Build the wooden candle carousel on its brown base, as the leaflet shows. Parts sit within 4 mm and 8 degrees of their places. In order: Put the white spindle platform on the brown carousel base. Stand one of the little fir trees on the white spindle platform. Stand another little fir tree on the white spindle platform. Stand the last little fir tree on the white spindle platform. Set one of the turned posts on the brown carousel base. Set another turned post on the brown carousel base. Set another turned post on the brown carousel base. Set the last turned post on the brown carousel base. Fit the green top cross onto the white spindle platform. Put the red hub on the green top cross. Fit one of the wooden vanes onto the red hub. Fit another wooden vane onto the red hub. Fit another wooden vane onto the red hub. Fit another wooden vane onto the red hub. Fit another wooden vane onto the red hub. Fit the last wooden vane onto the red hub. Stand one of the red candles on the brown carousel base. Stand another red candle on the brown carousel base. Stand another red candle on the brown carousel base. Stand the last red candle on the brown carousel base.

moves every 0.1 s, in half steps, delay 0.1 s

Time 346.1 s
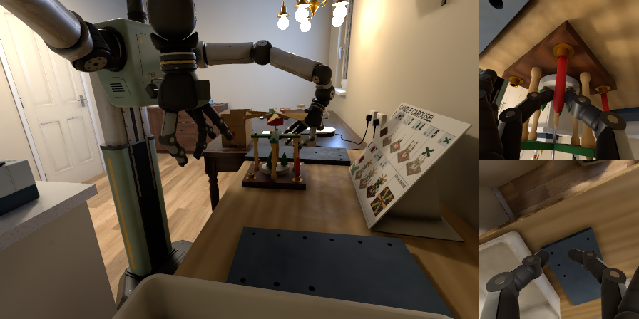C519 R476537362500600500550500586022t500479645i523602629m500519647r477602629e403452360 L556570487449582472554505416009t500514645i523418643m500488647r477412641e526478536

hold
hold
L495506501
L496514502
L496516502
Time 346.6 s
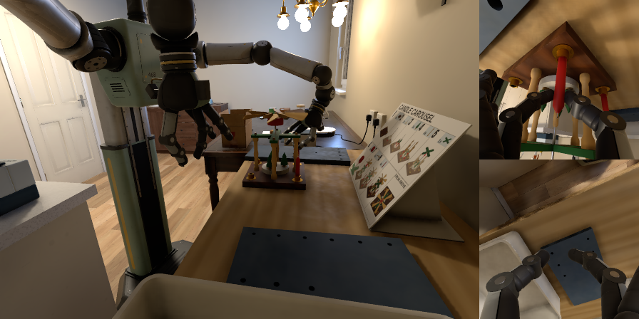C519 R476537361500600500550500586022t500479645i523602629m500519647r477602629e403452360 L556571487449582472554505416009t500514645i523418643m500488647r477412641e526479536

L496512502
hold
L496500502
hold
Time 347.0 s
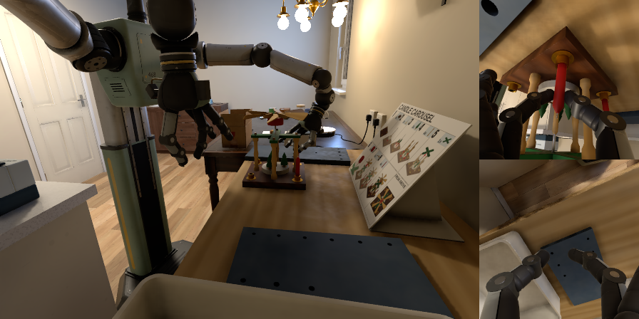C519 R476537361500600500550500586022t500479645i523602629m500519647r477602629e403452360 L556573487449582472554505416009t500514645i523418643m500488647r477412641e525480535

hold
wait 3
L495498504
hold
hold
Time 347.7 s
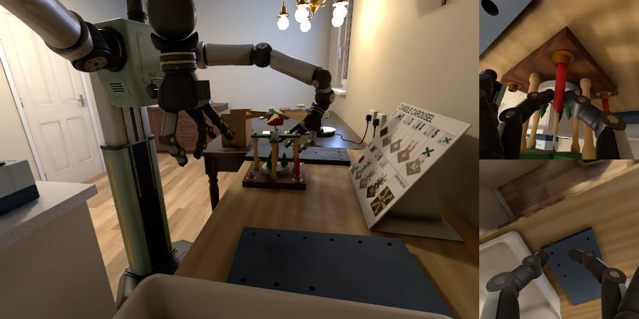C519 R476537361500600500550500586022t500479645i523602629m500519647r477602629e403452360 L556573487449582472554505416009t500514645i523418643m500488647r477412641e526480536

hold
L498500503t500497499m500505498
Lt500499500m500501500
L496500502t500501500m500499500
Lt500501500
Lt500502500m500499500
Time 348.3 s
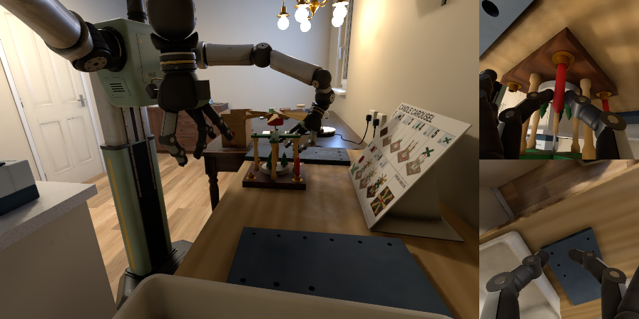C519 R476537361500600500550500586022t500479645i523602629m500519647r477602629e403452360 L556573487449582472554505416012t500516645i523418643m500486647r477412641e525481535

L496498502m500499500
L498494503t500506500i500499499m500495500r500499499
L501484505t500507500i500489494m500493500r500492495
L508466510t500505500i500485491r500490493
L517450515500498500500t500503500i500485490r500489492
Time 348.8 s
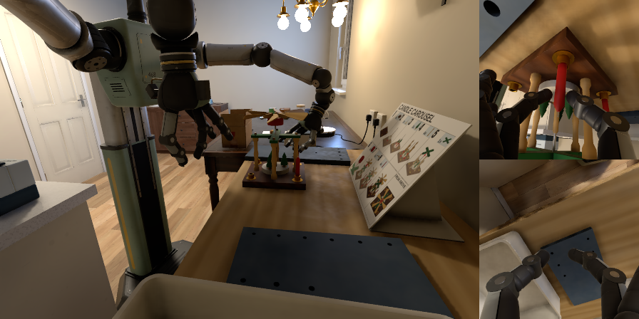C519 R476537361500600500550500586022t500479645i523602629m500519647r477602629e403452360 L557571488449582472554505416022t500521645i523412640m500481647r477409638e526478536

L518452525500494500500i500490492r500492493
L515464537500490500500i500493494m500500499r500495495
L511478558499478502500r500496496
L509488573499468502500i500497498r500496496
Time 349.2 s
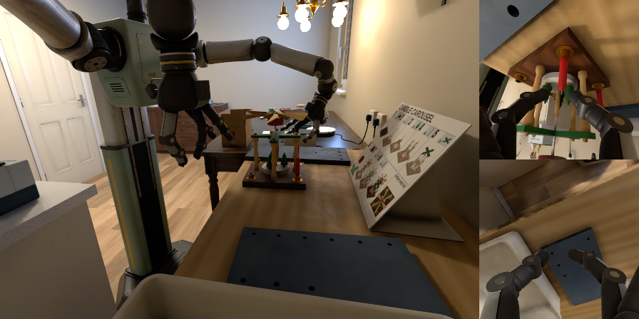C519 R476537361500600500550500586022t500479645i523602629m500519647r477602629e403452360 L561562493451582469559505420026t500522645i523400631m500479647r477402633e526473544

L508494580500464500500r500496496
L504498575500464500500
L501500568500464500500
L500502566501464498500
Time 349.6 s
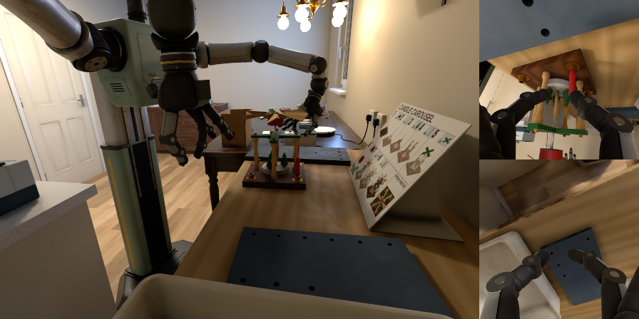C519 R476536362500600500550500586022t500479645i523602629m500519647r477602629e403452360 L564562510461582457579505439025t500522645i523397629m500479646r477402633e524476572

L500504566501464498500
L500504566498462499500r500496496
L499506567498462499500
L498506569500462500500
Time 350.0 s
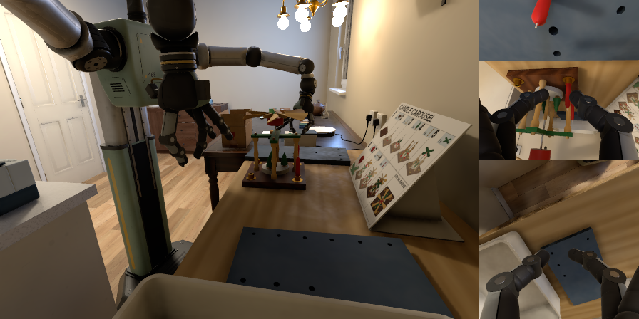C519 R476537362500600500550500586022t500479645i523602629m500519647r477602629e403452360 L564563523476582448593504463026t500522645i523397629m500479646r477403634e514479594

L500506570500464500500
L500510570500466500500
L499514560500470500500r500496497
L498518546500476500500
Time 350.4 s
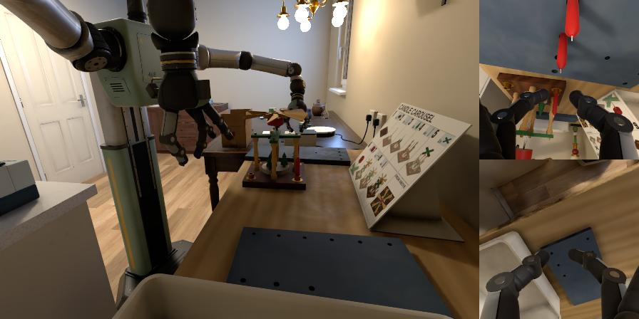C519 R476536362500600500550500586022t500479645i523602629m500519647r477602629e403452360 L565565539490582444599504489026t500522645i523397629m500479646r477403634e504481608

L499522521
L498524499r500496496
L497516493501500498500
Lr500496497
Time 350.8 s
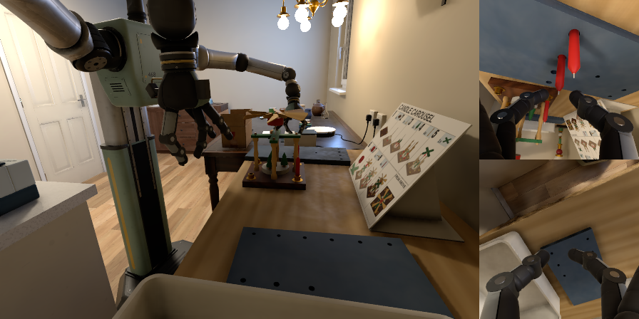C519 R476536362500600500550500586022t500479645i523602629m500519647r477602629e403452360 L565570542495582443600504497026t500522645i523397629m500479646r477400632e502483609

hold
hold
L498498499r500499499
hold
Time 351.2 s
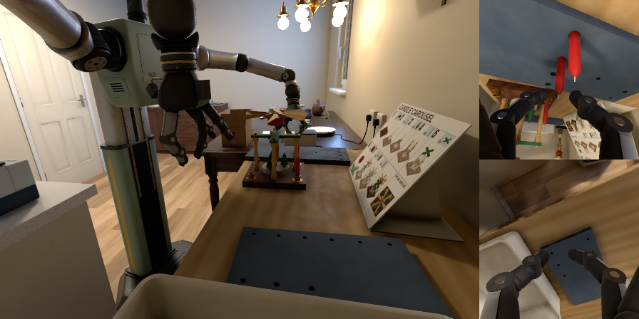C519 R476536362500600500550500586022t500479645i523602629m500519647r477602629e403452360 L565570542495582443600504497026t500522645i523397629m500479646r477397629e502483610

L500498496
hold
hold
hold
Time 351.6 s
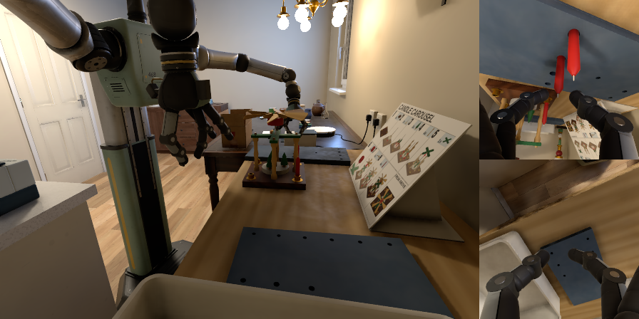C519 R476537362500600500550500586022t500479645i523602629m500519647r477602629e403452360 L565570542495582443600504497026t500522645i523397629m500479646r477398629e502483609

L496518491498500499500
L494536482
L494536482
L496524488
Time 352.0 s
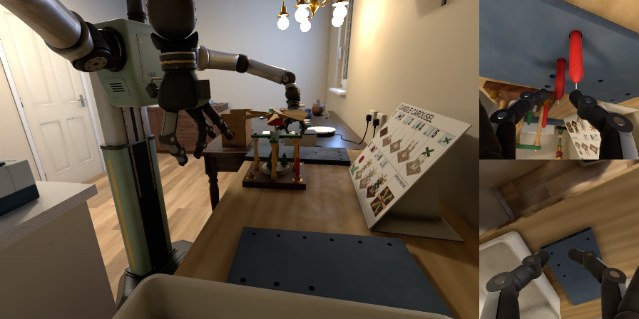C519 R476536362500600500550500586022t500479645i523602629m500519647r477602629e403452360 L565575539496582443600503497026t500522645i523397629m500479646r477398629e503485608

L495512492
hold
hold
hold
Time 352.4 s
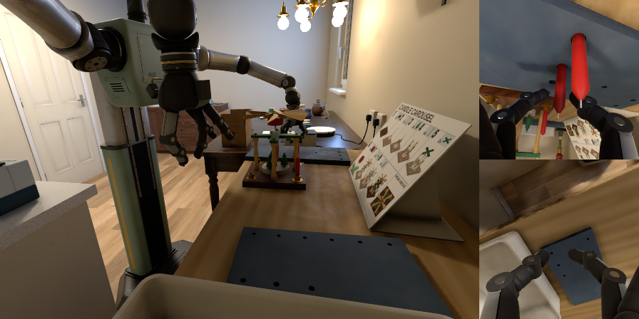C519 R476536362500600500550500586022t500479645i523602629m500519647r477602629e403452360 L564578538496582443600503497026t500522645i523397629m500479646r477398629e504486607

hold
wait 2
L499498502
hold
L497498501
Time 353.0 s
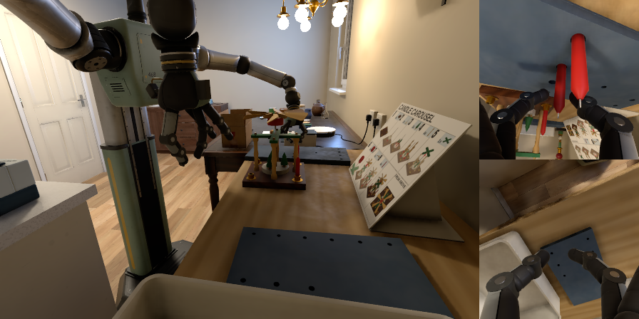C519 R476536362500600500550500586022t500479645i523602629m500519647r477602629e403452360 L565578538496582443600503497026t500522645i523397629m500479646r477398629e504486607

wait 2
Lt500496500m500503500
Lt500494500m500504500
Lm500504500
Lt500494500m500504500
Lt500495500m500504500
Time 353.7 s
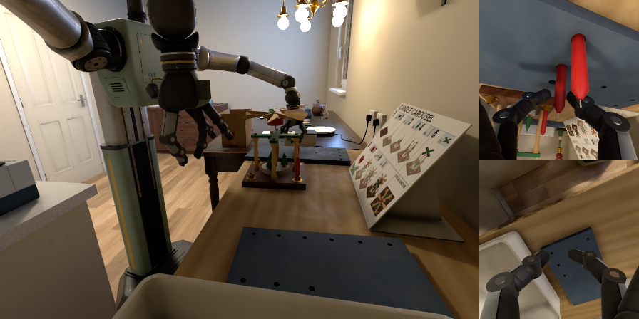C519 R476536362500600500550500586022t500479645i523602629m500519647r477602629e403452360 L565578538496582443600503497017t500518645i523397629m500483646r477398629e504486607

Lt500495500m500504500
Lt500495500m500504500
Lt500498499m500502499
Lt500496498i500502502m500507497r500503503
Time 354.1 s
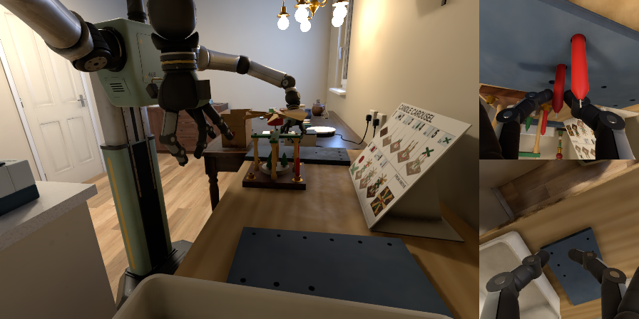C519 R476536362500600500550500586022t500479645i523602629m500519647r477602629e403452360 L565578538496582443600503497011t500514646i523397629m500485647r477398629e504486607

Lt500495497i500506505m500509496r500506505
L497492501t500494498i500508506m500509497r500506505
L497480501i500507506r500506505
L497470501i500506505r500506505
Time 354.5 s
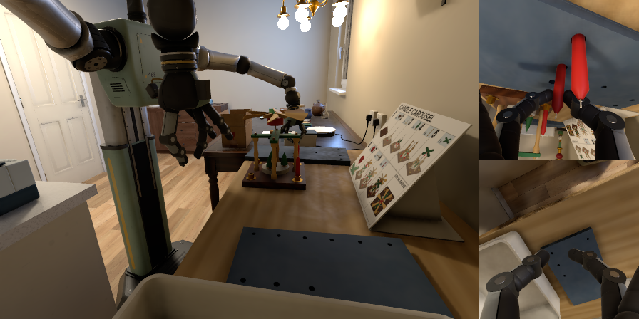C519 R476536362500600500550500586022t500479645i523602629m500519647r477602629e403452360 L565577538496582443600503497010t500513645i523404635m500486646r477403634e503485608

L498464499i500507505r500506505
L499456495i500504503r500504503
L496450488497500501500
L492436471493498500500i500501501
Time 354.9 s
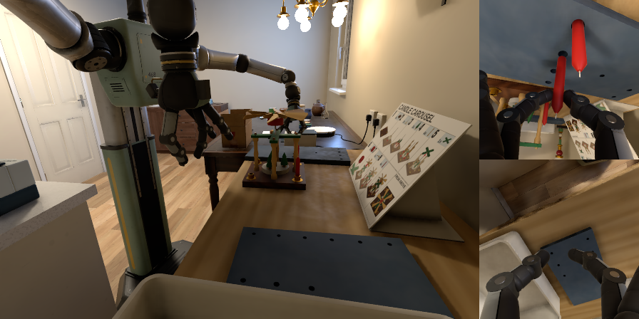C519 R476536362500600500550500586022t500479645i523602629m500519647r477602629e403452360 L565569537496582443600503497010t500513645i523409639m500486646r477408638e502482609

L487420452488498500500i500500499
L483414443488496500500
L479412438488496500500e492480505
L477414434487496502500
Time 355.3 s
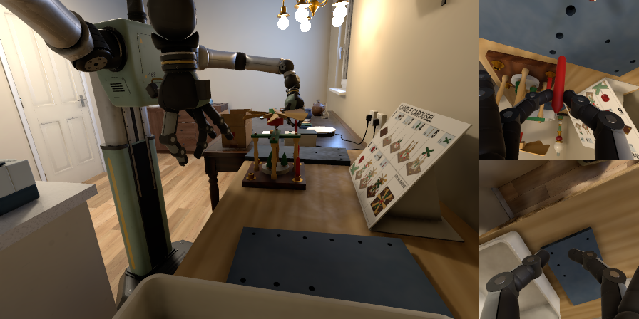C519 R476536362500600500550500586022t500479645i523602629m500519647r477602629e403452360 L562552527497577436600503500010t500513645i523412641m500486646r477408638e500479612

L478414433486496501500
L473418432488494500500
L469418432488494500500
L463422431489492498500
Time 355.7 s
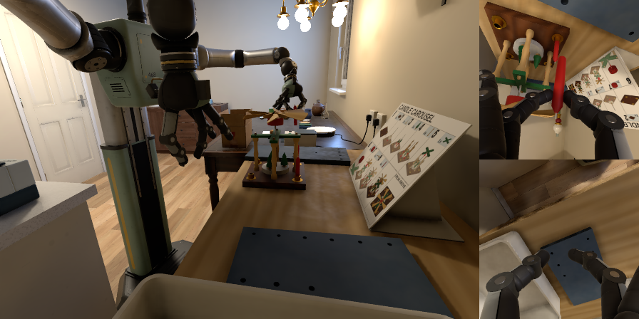C519 R476536362500600500550500586022t500479645i523602629m500519647r477602629e403452360 L557534512500571430600504504010t500513645i523414642m500486646r477408638e499477613

L457430429491492499500
L449434427494490499500
L441442424497488501500
L433450422500486500500e526482473
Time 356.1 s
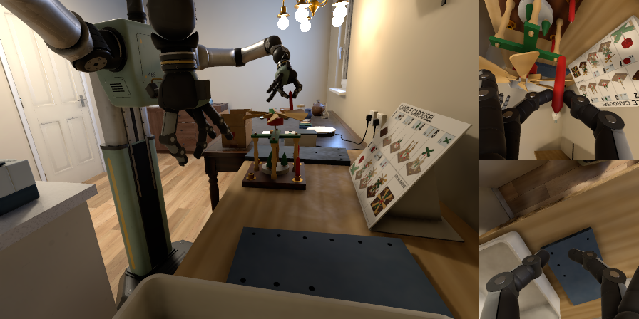C519 R476536362500600500550500586022t500479645i523602629m500519647r477602629e403452360 L549520498505568427599503510010t500513645i523414642m500486646r477408638e500475612

L430462422502484501500e533480464
L427470420502482501500e542480451
L428480419503480502500e553478432
L427484416506478501500e564468403
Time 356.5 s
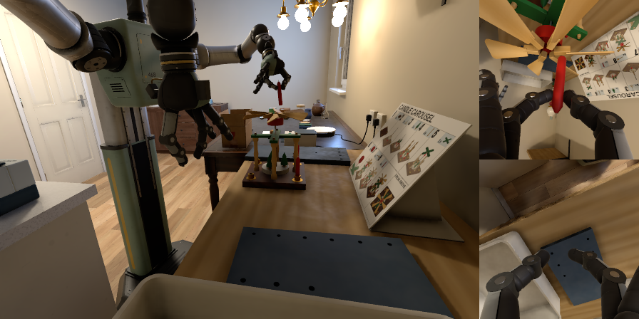C519 R476537362500600500550500586022t500479645i523602629m500519647r477602629e403452360 L532511478515569429597503524009t500513645i523414642m500486646r477409638e510470600

L429492412506476501500e566460381
L428500410507474504500e561450354
L431512414509468505500e547440327
L431524421510464506500e523424313
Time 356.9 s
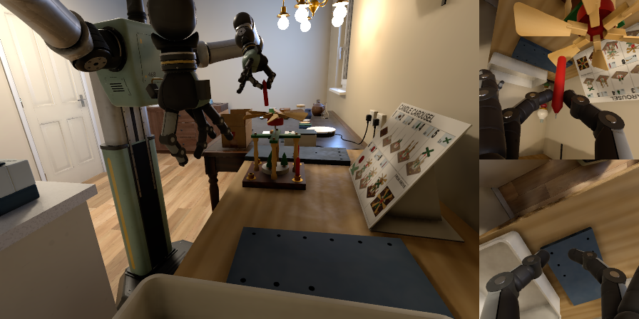C519 R476537362500600500550500586022t500479645i523602629m500519647r477602629e403452360 L519510461525572435592503539009t500513645i523414642m500486646r477409638e520462578

L432536431510460506500e490402312
L437542445509458508500e460398323
L439548458511456509500e439412332
L446548470508456510500e427436350
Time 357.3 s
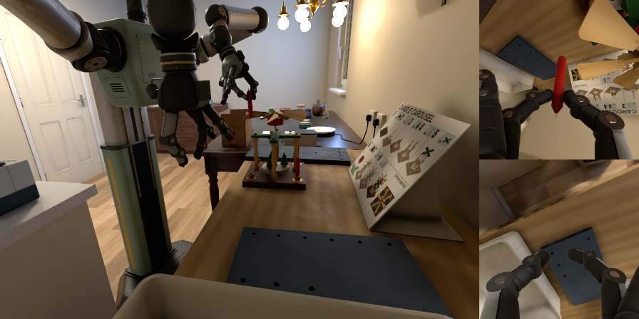C519 R476537361500600500550500586022t500479645i523602629m500519647r477602629e403452360 L505519445540579453574503567009t500513645i523414642m500486646r477409638e515438529

L449550476506456509500e421452368
L460552485505456508500e420468388
L473562498503456507500e426484406
L492572514502456504500e437500419
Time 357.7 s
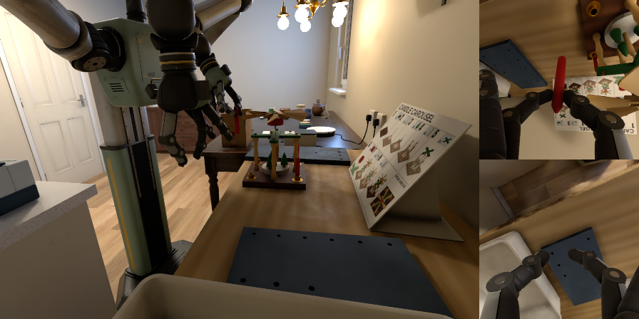C519 R476537361500600500550500586022t500479645i523602629m500519647r477602629e403452360 L495531440548583472547502588009t500513645i523414642m500486646r477409638e497430504

L510582530499456502500e463526433
L524588538498456499500e491552445
L532590543499460497500e506570455
L535586542499464497500e519576469
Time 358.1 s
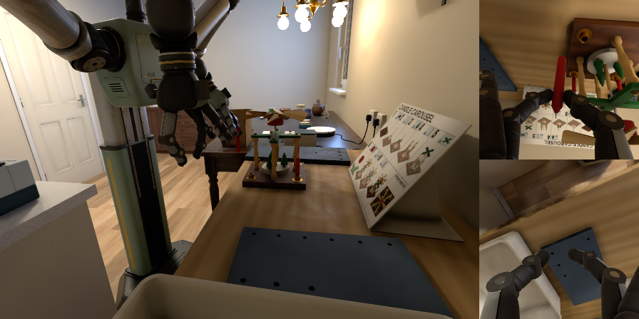C519 R476537361500600500550500586022t500479645i523602629m500519647r477602629e403452360 L499549446554583489516502599009t500513645i523414642m500486646r477409638e493440491

L531574538499472497500e521572480
L523558531499480497500
L512542519499488497500
L504524509
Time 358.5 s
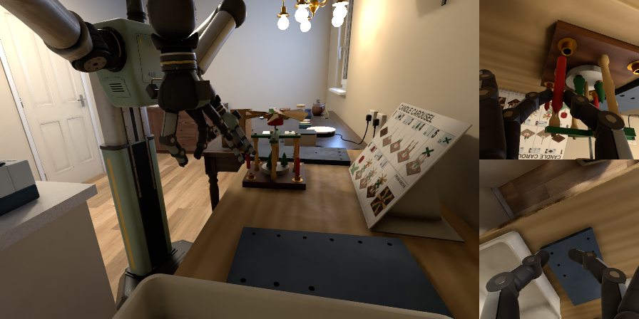C519 R476537361500600500550500586022t500479645i523602629m500519647r477602629e403452360 L505565454557582500496502600009t500513645i523414642m500486646r477409638e496452488

L500508504
hold
hold
hold
hold
